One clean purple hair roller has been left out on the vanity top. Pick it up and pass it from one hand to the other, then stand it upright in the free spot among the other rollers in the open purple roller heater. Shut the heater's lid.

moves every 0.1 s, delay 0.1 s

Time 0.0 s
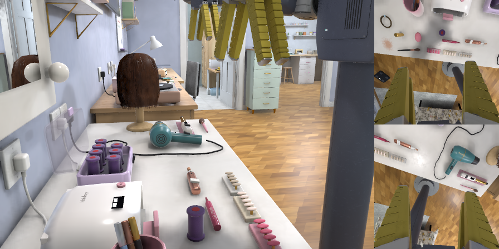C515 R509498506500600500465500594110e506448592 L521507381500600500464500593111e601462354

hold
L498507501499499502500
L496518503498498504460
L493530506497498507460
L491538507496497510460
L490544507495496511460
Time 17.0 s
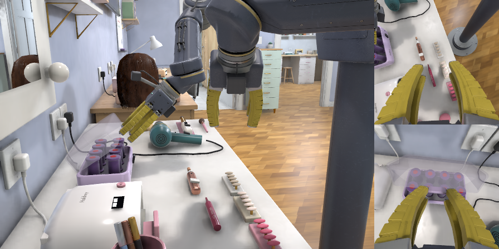C515 R456563460429570491488500599039e506477538 L520538409506585553599500489057e600483357

R514535502500500497500
R508529502500500498500
R505522501500500498500
R503517501
R502511501500500499500
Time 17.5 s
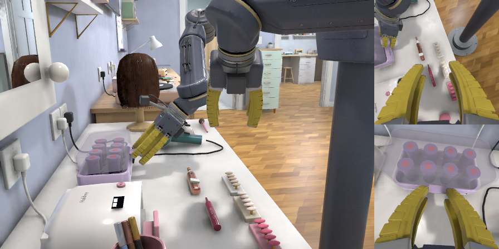C515 R460577460432572491488500599038e508487537 L520538409506585553599500489057e600483357

R502507501501500499520
hold
hold
R501504501500500499500
hold
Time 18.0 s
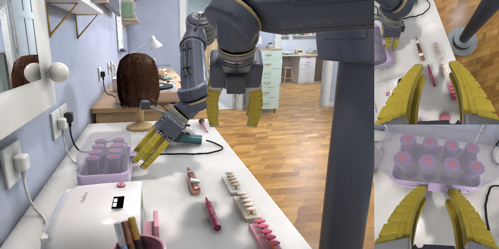C515 R461579461432573492488500599058e508488536 L519538409506585553599500489057e600483357

hold
hold
hold
R508491500
R518481502
R526471503
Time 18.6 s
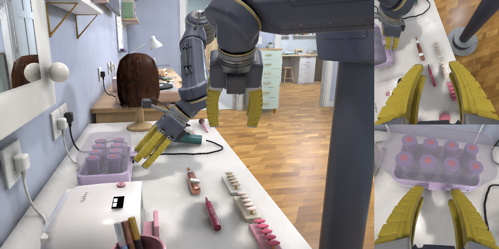C515 R464575461432573492488500599060e507484537 L520538409506585553599500489057e600483357

R530467503
R531464503
R531464504
R526469504
R520477503
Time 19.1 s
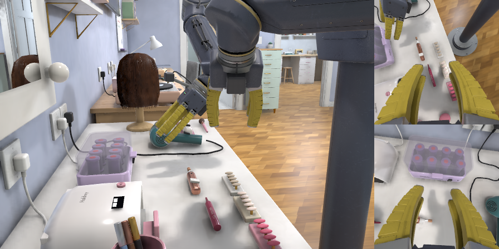C515 R480558463432573491488500599060e505467539 L520538409506585553599500489057e600483357

R511487501
R504495500
hold
hold
hold
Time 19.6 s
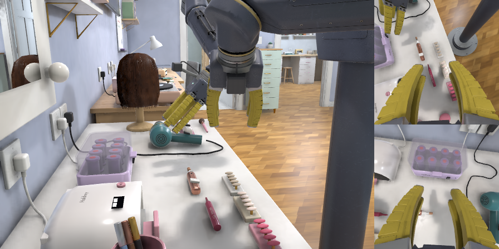C515 R483554463432573492488500599060e505464538 L520538409506585553599500489057e600483357

hold
hold
hold
hold
hold
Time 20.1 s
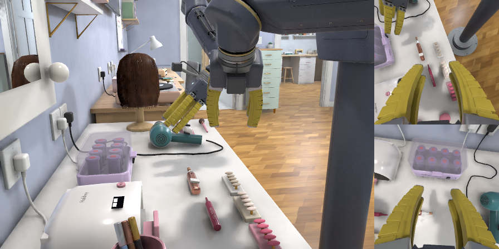C515 R483554463432573492488500599060e505464538 L520538409506585553599500489057e600483357

done
